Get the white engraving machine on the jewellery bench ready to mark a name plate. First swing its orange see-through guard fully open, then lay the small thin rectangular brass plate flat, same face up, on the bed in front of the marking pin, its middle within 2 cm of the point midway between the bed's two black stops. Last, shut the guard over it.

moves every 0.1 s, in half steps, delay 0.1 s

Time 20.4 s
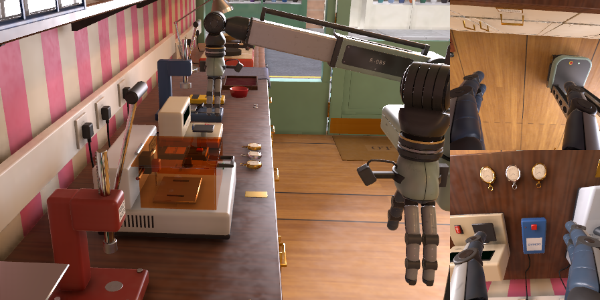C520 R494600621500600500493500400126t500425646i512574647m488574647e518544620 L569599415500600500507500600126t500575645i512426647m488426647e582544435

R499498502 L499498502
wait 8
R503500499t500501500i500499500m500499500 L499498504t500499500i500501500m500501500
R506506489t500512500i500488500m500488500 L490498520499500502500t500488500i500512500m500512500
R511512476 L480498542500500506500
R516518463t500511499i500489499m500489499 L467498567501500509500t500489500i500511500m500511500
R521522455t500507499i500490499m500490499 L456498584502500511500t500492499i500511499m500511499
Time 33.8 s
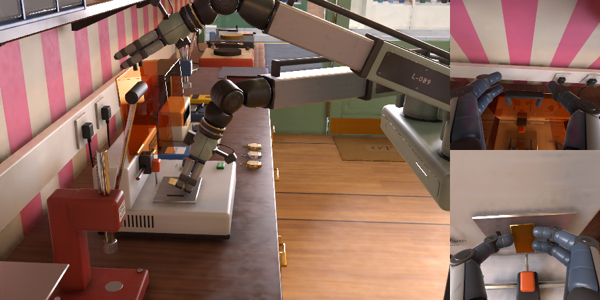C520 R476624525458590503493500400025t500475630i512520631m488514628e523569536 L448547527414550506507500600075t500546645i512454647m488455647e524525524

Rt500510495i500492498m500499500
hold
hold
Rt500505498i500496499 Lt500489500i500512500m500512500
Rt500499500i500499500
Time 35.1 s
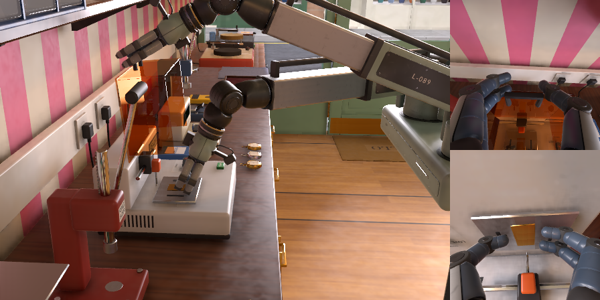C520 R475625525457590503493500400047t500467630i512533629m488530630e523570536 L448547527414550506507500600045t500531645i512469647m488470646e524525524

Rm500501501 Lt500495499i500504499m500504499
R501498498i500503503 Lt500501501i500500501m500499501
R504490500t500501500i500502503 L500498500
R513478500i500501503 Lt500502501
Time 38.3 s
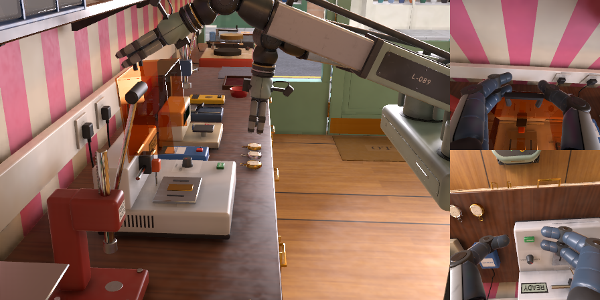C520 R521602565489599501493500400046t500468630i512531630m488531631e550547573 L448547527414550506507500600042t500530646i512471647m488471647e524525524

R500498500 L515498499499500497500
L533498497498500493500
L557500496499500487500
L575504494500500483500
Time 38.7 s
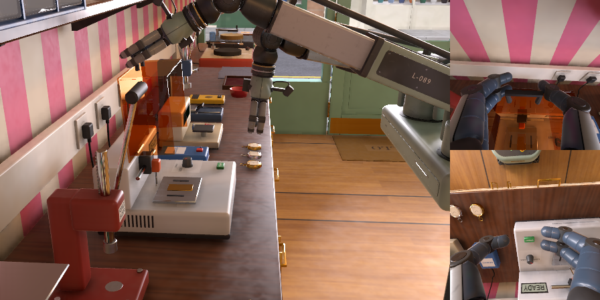C520 R520602565489599501493500400046t500468630i512531630m488531631e550547573 L453547527416553506507500600042t500530646i512471647m488470647e528524524

L595514492499500480500
L607524493498500476500m500501499
L611538494497500473500
L606546495497500473500m500502499
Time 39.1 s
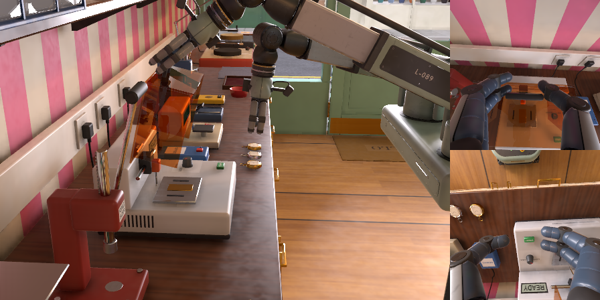C520 R520602565489599501493500400046t500468630i512531630m488531631e550547573 L471551525424564505507500600042t500530646i512471647m488470647e540523523

L596558493498500476500
L588564494498500476500
L579568495498500476500
L570570496498500478500
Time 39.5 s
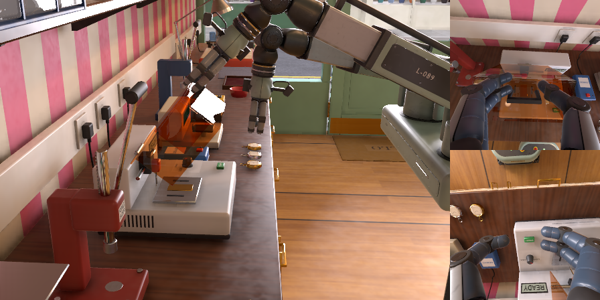C520 R521602565489599501493500400046t500468630i512531630m488531631e550547573 L488563524434575505507500600042t500530646i512471647m488471646e551528522

L559572496498500482500
L550572497499500485500
L541570498500500487500
L535570498500500489500
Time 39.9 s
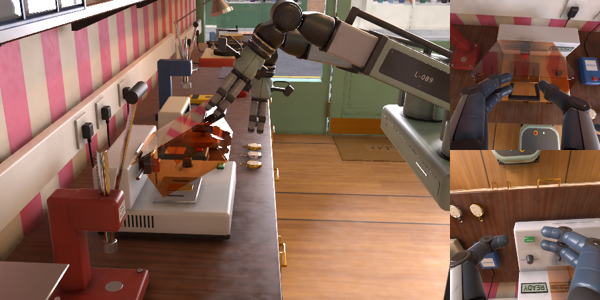C520 R521602565489599501493500400046t500468630i512531630m488531631e550547573 L497576524441581504507500600042t500530646i512471647m488471646e557536522

L528566500499500491500
L522564499m500500501
L517560500500500496500
L513556499
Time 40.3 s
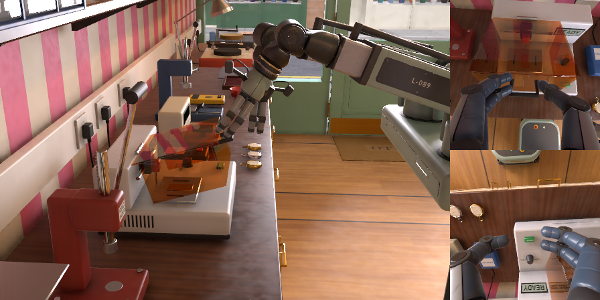C520 R521602565489599501493500400046t500468630i512531630m488531631e550547573 L502589523444583504507500600042t500530646i512471647m488471647e560545522

L509550499
L506546500
L504540501
L502536501501500498500
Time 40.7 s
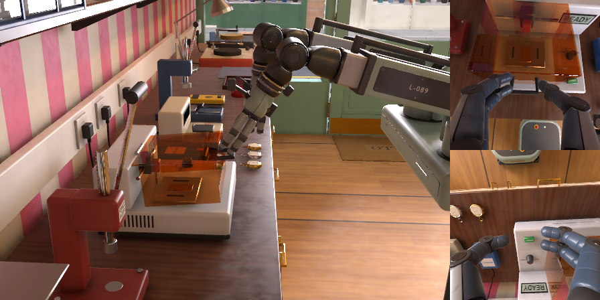C520 R521602565489599501493500400046t500468630i512531630m488531631e550547573 L503598523445583504507500600042t500530646i512471647m488471647e561552522

L502530501
L500524500
L502518501i500499500m500500499
hold
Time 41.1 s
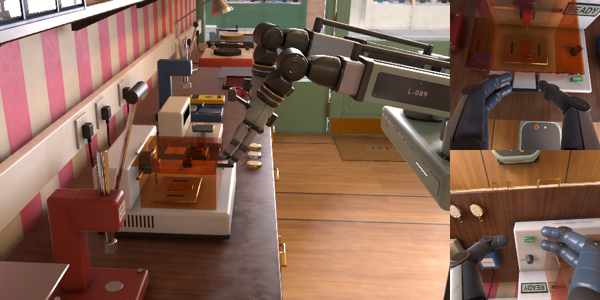C520 R521602565489599501493500400046t500468630i512531630m488531631e550547573 L503602523445584504507500600042t500530646i512471647m488470647e561556522

hold
hold
L502480501t500506500i500494500m500495500
L506460500501500498500t500518500i500482500m500481500
L515440499500500494500t500526500i500474500m500471500
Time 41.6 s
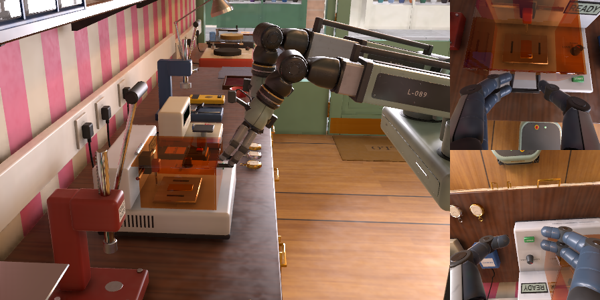C520 R520602565489599501493500400046t500468630i512531630m488531631e550547573 L504601523446584504507500600047t500532646i512469647m488468646e561554522

L524432498498500489500m500478500
L530432499497500484500m500489499
L534438500498500482500
L532446499499500480500
